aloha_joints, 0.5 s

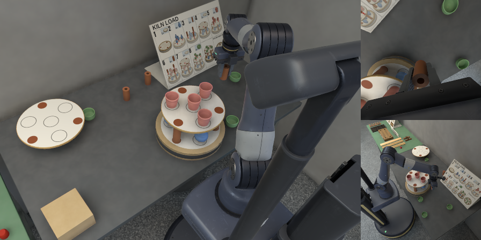R joints 34 31 78 0 71 -15, 450 -267 188, 0 0 -100, -34 -94 0, 29. Torso joints 426. Base. Camera -151 501 974, 48 -44 -75, -61 -79 7
[0.601, 0.546, 1.353, 0.002, 1.239, -0.255, 0.27, 0.426, 0.000, 0.000, 0.000]

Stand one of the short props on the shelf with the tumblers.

[0.533, 0.232, 1.622, 0.003, 1.289, -0.188, 0.21, 0.426, 0.000, 0.000, 0.000]
